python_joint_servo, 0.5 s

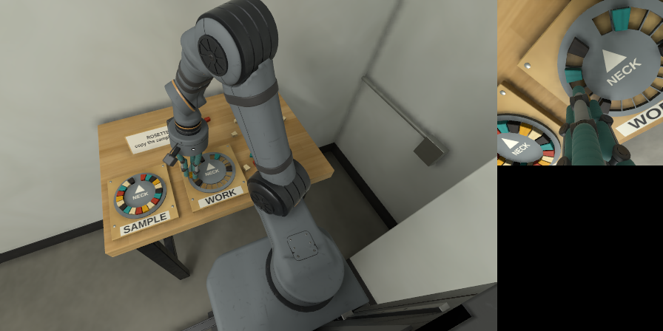R joints 3 -30 14 131 7 36 7, 453 160 41, 0 16 -99, -3 -99 -16, 17. Torso joints 679. Base. Head -22 56. Camera 7 143 681, 52 -21 -83, -37 -93 0
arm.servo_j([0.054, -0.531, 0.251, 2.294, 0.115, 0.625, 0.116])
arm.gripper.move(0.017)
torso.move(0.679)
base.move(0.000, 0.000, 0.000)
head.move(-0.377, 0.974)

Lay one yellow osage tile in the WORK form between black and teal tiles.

arm.servo_j([0.053, -0.529, 0.256, 2.306, 0.109, 0.604, 0.127])
arm.gripper.move(0.011)
head.move(-0.375, 0.971)
